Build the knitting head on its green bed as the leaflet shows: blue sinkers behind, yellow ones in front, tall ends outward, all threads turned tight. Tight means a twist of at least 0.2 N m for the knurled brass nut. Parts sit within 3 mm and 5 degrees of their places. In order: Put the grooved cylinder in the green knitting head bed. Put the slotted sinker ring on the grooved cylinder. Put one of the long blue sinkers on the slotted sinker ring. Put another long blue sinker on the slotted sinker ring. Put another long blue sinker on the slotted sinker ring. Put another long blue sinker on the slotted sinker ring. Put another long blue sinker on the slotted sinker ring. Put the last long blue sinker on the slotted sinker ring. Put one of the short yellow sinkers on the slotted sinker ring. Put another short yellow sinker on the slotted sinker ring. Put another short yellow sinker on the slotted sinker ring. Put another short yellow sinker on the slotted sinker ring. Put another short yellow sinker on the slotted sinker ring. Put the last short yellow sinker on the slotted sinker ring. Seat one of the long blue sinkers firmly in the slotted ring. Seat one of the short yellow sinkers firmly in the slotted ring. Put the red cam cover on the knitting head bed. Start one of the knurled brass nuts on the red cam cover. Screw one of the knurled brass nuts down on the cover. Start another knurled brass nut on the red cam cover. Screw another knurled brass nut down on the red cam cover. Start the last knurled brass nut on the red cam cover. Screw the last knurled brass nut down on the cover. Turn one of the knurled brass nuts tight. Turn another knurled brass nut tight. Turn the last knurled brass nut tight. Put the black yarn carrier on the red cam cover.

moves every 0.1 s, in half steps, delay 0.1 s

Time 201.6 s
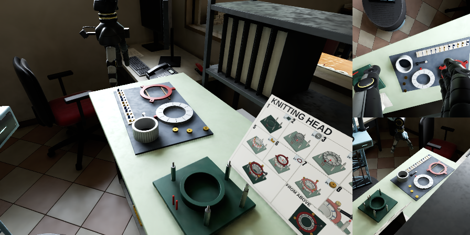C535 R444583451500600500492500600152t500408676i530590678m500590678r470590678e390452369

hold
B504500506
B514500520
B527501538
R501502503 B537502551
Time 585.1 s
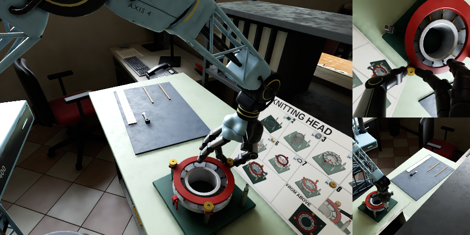C535 R545629377489599503404489526017t500479675i530596675m500519677r470594676e468495331

R498496499500536500500
R498496499499536502500
R498496499499538502500
R498496499500538500500
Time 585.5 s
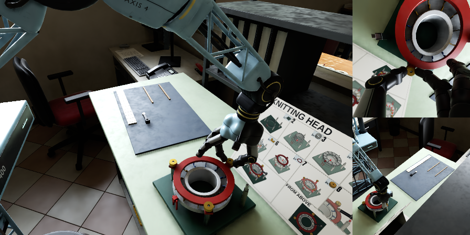C535 R545629377489599506414488550017t500479675i530596675m500519677r470594676e467494332

R498496499500536500500
R498496499500536500500
R498496499500536500500
R498496499500536500500
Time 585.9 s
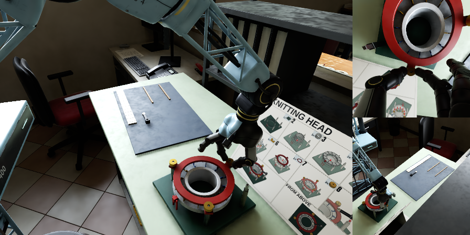C535 R545629377491599508430488570017t500479675i530596675m500519677r470594676e466492334

R498496499500536500500
R498496499500538500500
R498496499500538500500
R498496499500536500500
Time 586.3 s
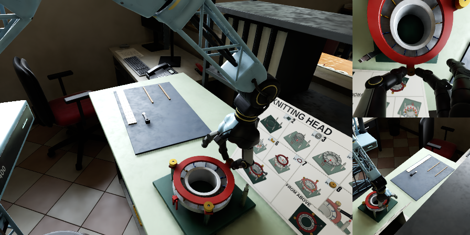C535 R545629377494599510451488586017t500479675i530596675m500519677r470594676e464489336

R498496499500536500500
R498496499500534500500
R500496500500524500500
hold
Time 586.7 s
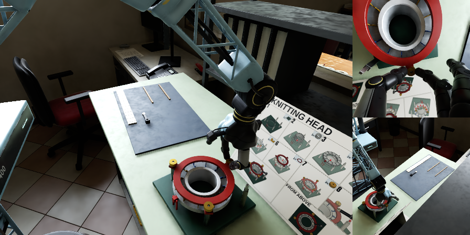C535 R545629377496599511472489595017t500479675i530596675m500519678r470594676e463487339

hold
hold
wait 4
R500496500502498501500t500513495m500480492
R500496500502492501500t500501500m500499500
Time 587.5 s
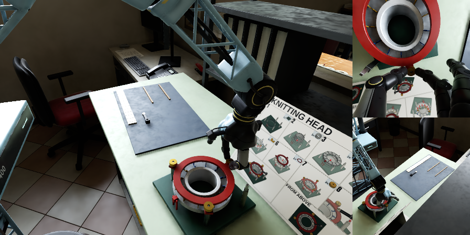C535 R545629377497599511474489596017t500479675i530596675m500519678r470594676e462487339

R500496500500470500500t500499500m500501500
R501496503500446500500
R501498503500426500500t500499499m500500499
R502502501500416500500
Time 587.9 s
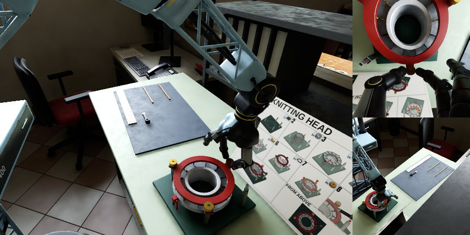C535 R545628377494599510449488585022t500476676i530596675m500521678r470594676e463488337

R500502500500410500500t500496499i500502499m500505499r500502499
R499502502500408500500t500495500i500514493m500506500r500515492
R500500500500410500500t500494500i500520488r500520489
R501500503500410500500t500498501i500517490m500502501r500518490
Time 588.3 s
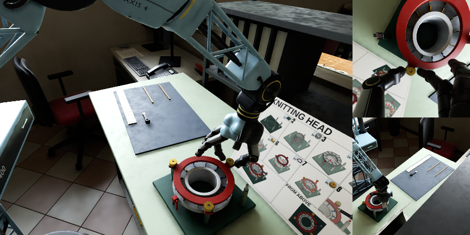C535 R545628377489599504408488538030t500473675i530603672m500526678r470602673e467494332

R501500503500410500500i500514490r500515490
R499500502500416500500i500510493r500512491
R499500502500446500500i500508493
Ri500505496
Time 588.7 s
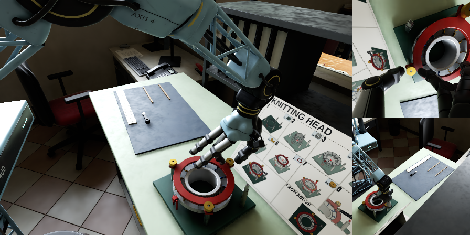C535 R545628377489599498403488478032t500471676i530621660m500527678r470621660e469497329

Rr500502498
hold
hold
Rr500501499
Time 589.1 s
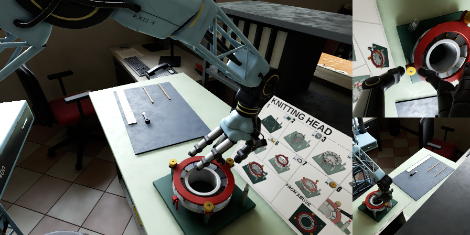C535 R545628377489599497404488475032t500471676i530625657m500527678r470624658e469498329

R500502500
R498502499
hold
hold
hold
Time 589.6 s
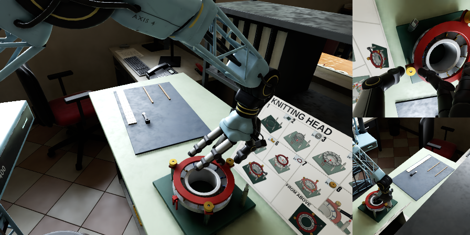C535 R545629377489599497404488475032t500471676i530624657m500527678r470624657e469498329

Rt500504500m500496500
Rt500505500m500494500
R500500500t500505500
Rt500505500m500494500
Rt500506500m500494500
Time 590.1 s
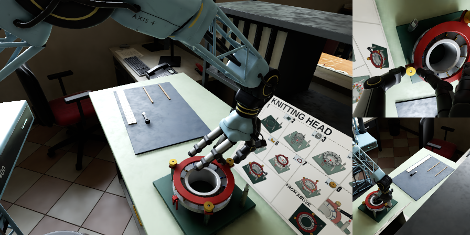C535 R545629377489599497404488475024t500475676i530624657m500522678r470624657e469498329

Rt500501500m500499500
Rt500510496i500498502m500485494r500497503
Rt500519491i500494505m500471485r500493506
Rt500527487i500493506m500461478
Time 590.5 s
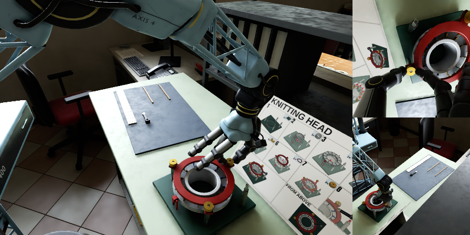C535 R545629377489599497404488475019t500477676i530624658m500519678r470624658e469498329

Ri500492506m500462479r500492506
Ri500492506r500492506
Ri500492506r500492506
Ri500492505r500492505
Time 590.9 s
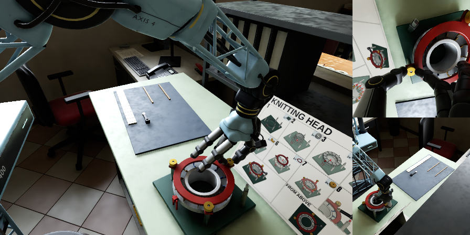C535 R545629377489599497404488475017t500479675i530614665m500519678r470614666e469498329

Ri500492505r500492505
Ri500492505r500492505
R500498500499508502500i500492505r500492505
R500498500499522502500
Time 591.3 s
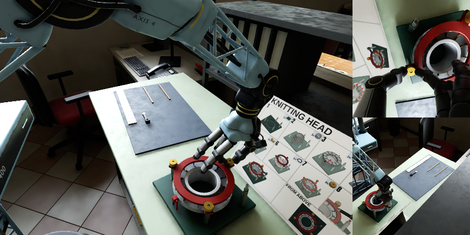C535 R545629377489599497404488475017t500479675i530605672m500519678r470605672e469498329

R500498500500532500500
R498498499500536500500
R498498499500538500500
R498498499500538500500
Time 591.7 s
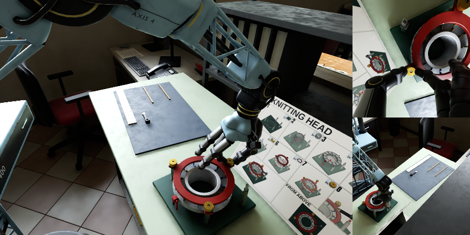C535 R545629377488599499401488497017t500479675i530600674m500519678r470600675e469497330

R498498499500532500500
R498498499500524500500
R500500500500494500500
hold
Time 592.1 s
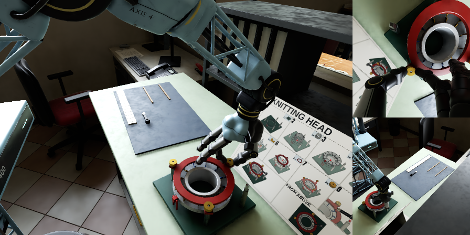C535 R545629377488599502402488515017t500478675i530600675m500519678r470600675e468496330

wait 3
Rt500517493m500473488
Rt500504499m500493498
Rt500499500m500500501
Rm500501500
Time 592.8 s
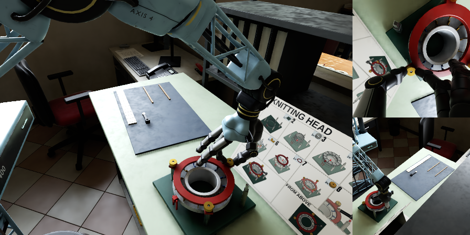C535 R545629377488599501401488508018t500478675i530600675m500519678r470600675e468497330

Rt500499500
Rm500500499
Rt500497499m500503499
Rt500494499i500510494m500506499r500510494
Rt500493500i500514491r500514491
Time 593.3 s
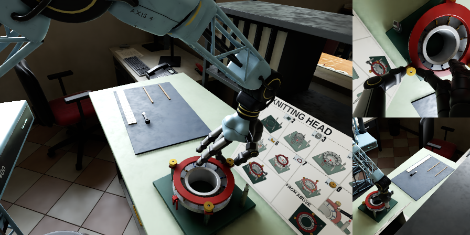C535 R545629377488599501401488508024t500475675i530600674m500522678r470600675e468497330

Rt500496500i500519487m500503500r500515490
R500490500t500499501r500513490
R500466500i500511491r500512491
R492440507500508500500r500509493
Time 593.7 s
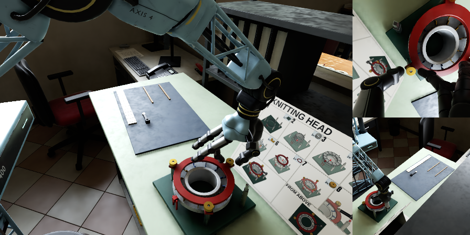C535 R545628377488599501401488508033t500470675i530619662m500527678r470617663e468496330

R471426532499528497500t500501500i500505496r500506495
R448436558499550497500
R429472580499566497500
R421508587498576499500r500502498
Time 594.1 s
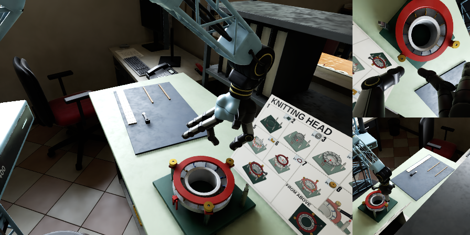C535 R538615385491600503406490532033t500471676i530625657m500527678r470623659e461486333

R420526589498578499500r500503497
R422528590499576497500
R422526585499574497500
R425526584498574499500
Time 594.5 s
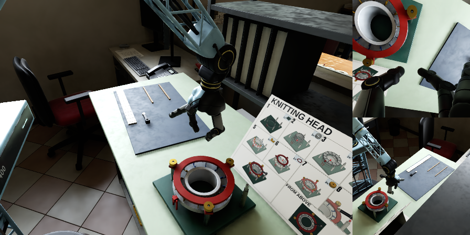C535 R522620403495600506436492577032t500471676i530625657m500527678r470622659e454477348

R426526583498572499500r500504496
R429524580498568499500
R432522575498566499500
R435522574497564501500
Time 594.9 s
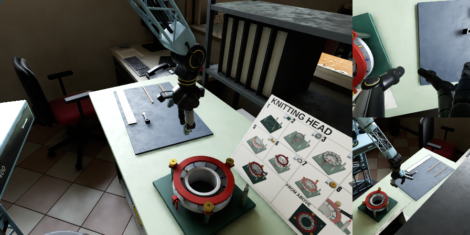C535 R508625420499600506482494598032t500471676i530625657m500527678r470622659e446472365

R435524574497562501500
R436524572497562501500
R437522570497562501500
R438522573497562501500
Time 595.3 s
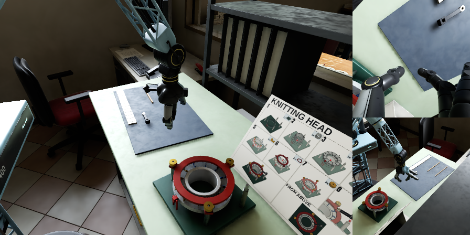C535 R495630435501600504527496596032t500471676i530625657m500527678r470622659e439471382

R435522574497562501500
R434522576497564501500
R434524576497564501500
R434524576499564502500
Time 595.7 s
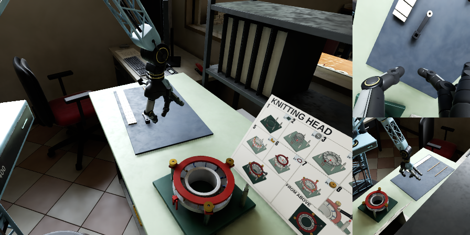C535 R482634450501600501567498574032t500471676i530625657m500527678r470622659e430473400

R434524576499564502500
R442524564499556502500
R462526545499538502500
R481524522500520500500
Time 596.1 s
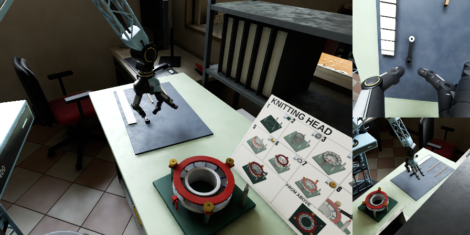C535 R469640464500600500591500540032t500471676i530625657m500527678r470622659e420477415

hold
hold
hold
hold
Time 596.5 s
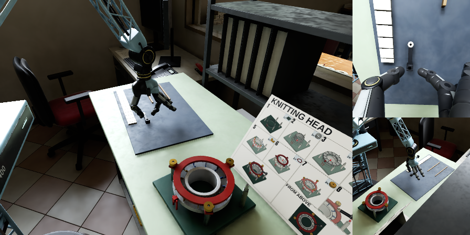C535 R468642466500600500593500536032t500471676i530625657m500527678r470622659e419479419

R500500500
R500502500
R497514496
R495530493500498500500
R495536493
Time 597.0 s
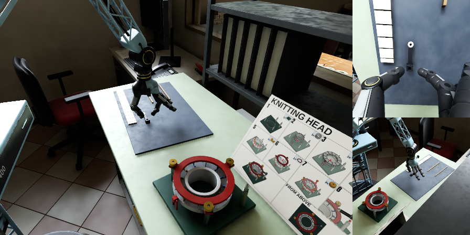C535 R468643466500600500593500536032t500471676i530625657m500527678r470622659e419479419

R499532497
R500518500
hold
hold
